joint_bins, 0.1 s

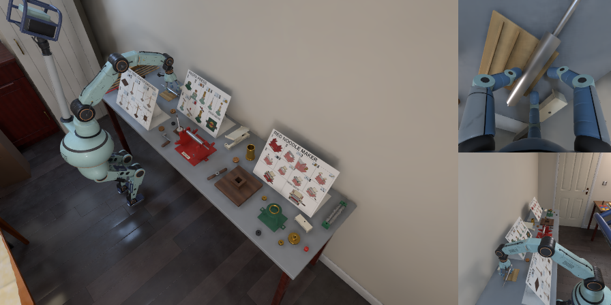R joints 4 41 64 0 65 -7, 604 -48 32, 0 -1 -100, 100 5 0, 50, tips 0 -33 147, 28 16 147, -29 16 147. Torso joints 196. Base. Camera -334 -1669 1396, 44 48 -76, 72 -70 -2

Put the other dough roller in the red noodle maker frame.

128 129 129 128 127 128 89 128 128 128 128 128 128 128 128 128 128 128 128 128
